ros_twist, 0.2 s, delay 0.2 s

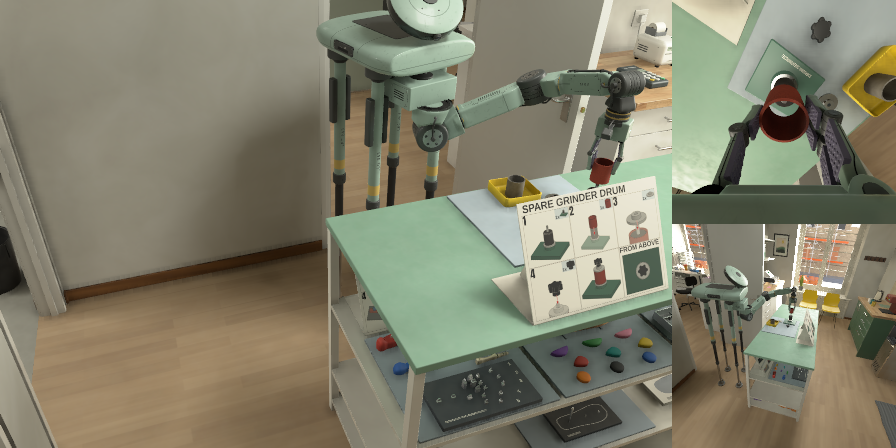R 751 208 1082, 0 0 -100, -94 -34 0, 52. Base. Camera 1624 -1267 1891, -70 45 -55, 54 84 0

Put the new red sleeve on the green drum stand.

twist: {linear: {x: -0.001, y: 0.003, z: -0.089}, angular: {x: 0.00, y: 0.00, z: 0.00}}
gripper: {position: 0.043}
cmd_vel: {linear: {x: 0.000, y: 0.000}, angular: {z: 0.00}}
